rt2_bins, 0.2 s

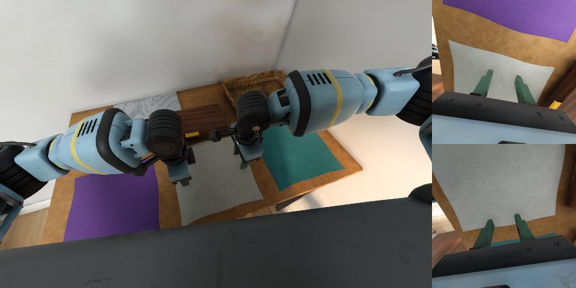R 425 -117 53, 0 0 -100, 98 20 0, 45. L 392 69 53, 0 0 -100, 98 20 0, 48. Base. Head -7 56. Camera 189 -9 507, 55 -7 -83, -12 -99 0

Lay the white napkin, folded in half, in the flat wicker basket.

0 128 129 126 128 128 128 151 128 125 125 128 128 128 144 128 128 128 128 128
